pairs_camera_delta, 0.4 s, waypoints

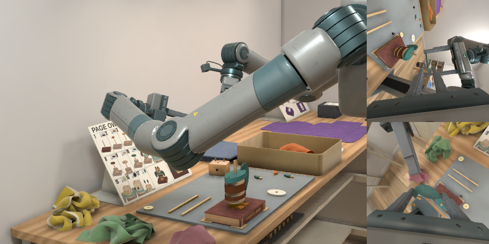R 111 38 1744, -20 97 -17, 0 17 98, 94. L 42 19 1700, 89 24 39, 19 -97 16, 30. Base. Camera 680, -3 -98 -20

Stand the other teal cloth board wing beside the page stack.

R: position x=+0 y=+0 z=+0 rotation rx=+0.1 ry=+0.0 rz=-0.1 grip=-10 | L: position x=+49 y=+14 z=+22 rotation rx=-0.8 ry=+0.5 rz=-0.6 | base forward=+0 left=+0 turn_left=+0.0
